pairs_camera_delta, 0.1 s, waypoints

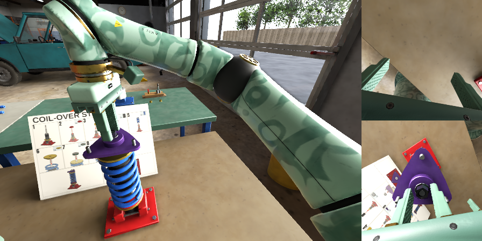R -163 24 349, 0 87 50, -2 50 -87, 31. L -395 287 261, 0 87 50, 60 -40 69, 110. Base. Head -33 30. Camera 516, 0 -87 -50

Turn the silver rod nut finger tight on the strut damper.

R: position x=+0 y=+0 z=+0 rotation rx=+0.0 ry=-34.1 rz=-19.9 | L: position x=+0 y=-1 z=+0 rotation rx=+0.0 ry=+0.5 rz=+0.2 | base forward=+0 left=+0 turn_left=+0.0 | head pan=+0.2 tilt=+0.1
